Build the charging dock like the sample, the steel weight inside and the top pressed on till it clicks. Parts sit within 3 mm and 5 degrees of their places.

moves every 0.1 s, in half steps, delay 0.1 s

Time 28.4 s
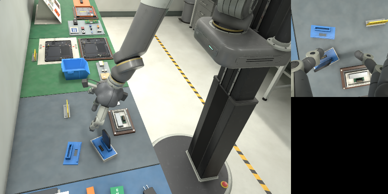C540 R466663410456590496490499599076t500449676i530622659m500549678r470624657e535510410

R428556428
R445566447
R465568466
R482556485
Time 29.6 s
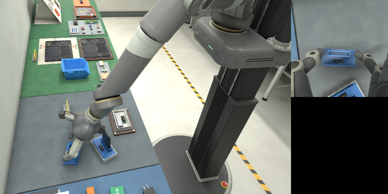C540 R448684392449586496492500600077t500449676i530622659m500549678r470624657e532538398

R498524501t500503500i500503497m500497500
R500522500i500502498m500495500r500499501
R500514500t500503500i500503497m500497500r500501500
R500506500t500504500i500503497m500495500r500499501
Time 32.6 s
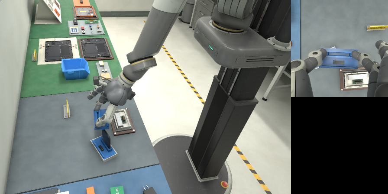C540 R475660415449585489479500598061t500456675i530595676m500541678r470597675e540508408

R565548581500490500500
R551566573500492500500
R531570557501494497500
R513564542e454576501
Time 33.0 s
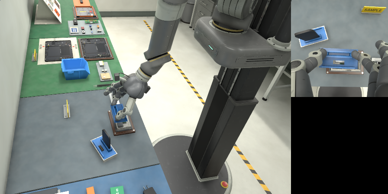C540 R489670432450585485471500596061t500456675i530595676m500541678r470595676e530518409

R502548525500498500500e471560497
R500530513
R500514506
hold
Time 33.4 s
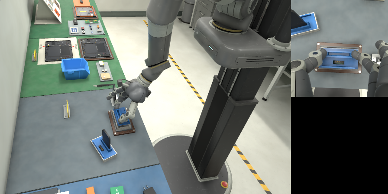C540 R491681438451586484469500595061t500456675i530595676m500541678r470595676e523531409

hold
hold
R499500498501502497500
R497502499501502496500
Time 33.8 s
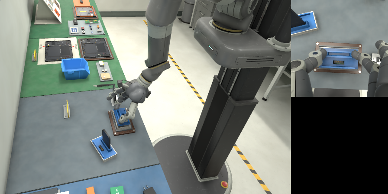C540 R491681439451586484470500595061t500456675i530595676m500541678r470595676e523532409

R497504499
R499508498
R500508500
R500508500
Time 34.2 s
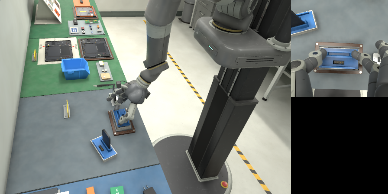C540 R490682438453587485470500595061t500456675i530595676m500541678r470595676e522531409

R500508500
R500506500
hold
hold
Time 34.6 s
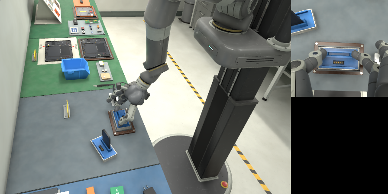C540 R490684438452587485470500595061t500456675i530595676m500541678r470595676e522533409

R500506500
R498510501
R497516499
R497520499
R496522499501500497500e501522491
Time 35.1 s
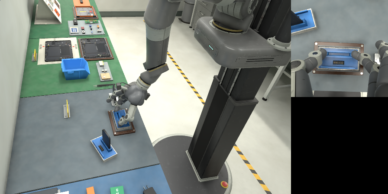C540 R490684438452586485470500595061t500456675i530595676m500540677r470595676e521534409

R496526499e499524492
hold
hold
R497518499
